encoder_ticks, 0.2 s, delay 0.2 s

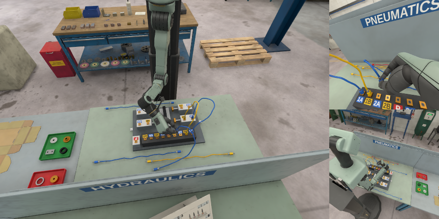R joints 13 4 108 49 -82 3, 564 104 182, -9 72 -69, 99 12 -1, 0, tips 20 43 147, 22 69 149, 8 55 75, -14 52 67. Torso joints 745. Base. Camera 1073 66 1033, -62 -4 -79, -5 100 -1
2196,2089,3276,2607,1114,2085,0,20,43,147,22,69,149,8,55,75,-14,52,67,745,0,0,2048

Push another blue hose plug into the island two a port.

2190,2062,3162,2710,1175,1987,0,26,77,131,29,35,131,8,55,75,-14,52,67,745,0,0,2048
